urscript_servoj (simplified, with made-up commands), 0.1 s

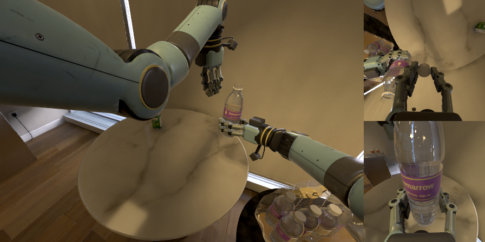R joints 44 -11 21 -91 49 67, 656 84 1036, 47 86 -17, 88 -48 -1, 52. L joints 53 -8 61 -3 -104 149, 652 159 1152, 17 -4 -98, 58 81 6, 30. Torso joints 651. Head 25 33. Camera 152 38 1351, 76 35 -55, 42 -91 0
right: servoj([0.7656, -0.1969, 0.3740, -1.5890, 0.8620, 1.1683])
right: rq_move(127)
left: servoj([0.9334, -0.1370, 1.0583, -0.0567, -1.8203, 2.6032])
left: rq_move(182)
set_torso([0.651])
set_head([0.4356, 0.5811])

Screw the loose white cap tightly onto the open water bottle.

right: servoj([0.7588, -0.1968, 0.3901, -1.5985, 0.8634, 1.1807])
right: rq_move(138)
left: servoj([1.0828, -0.1818, 0.9140, -0.0751, -1.9028, 2.7448])
left: rq_move(207)
set_head([0.4374, 0.5821])
